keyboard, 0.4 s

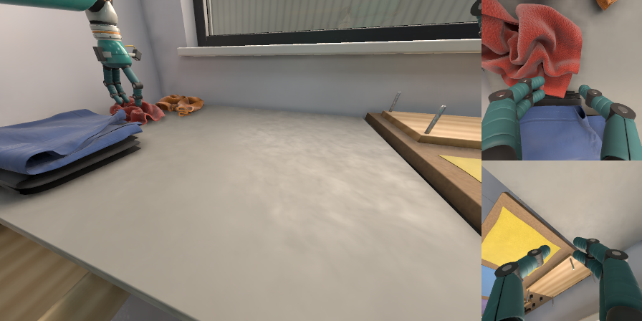R 269 -36 183, 10 97 22, -51 -14 85, 35, tips 0 -26 145, 12 26 147, -12 25 147. L -343 99 519, -2 100 3, 91 3 -41, 52, tips 0 35 145, 12 -34 147, -12 -34 146. Base. Head 14 32. Camera 978, 0 52 85, 100 0 0

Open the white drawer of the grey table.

R> x1 L> a9 f24 s15 k2 e4 j1
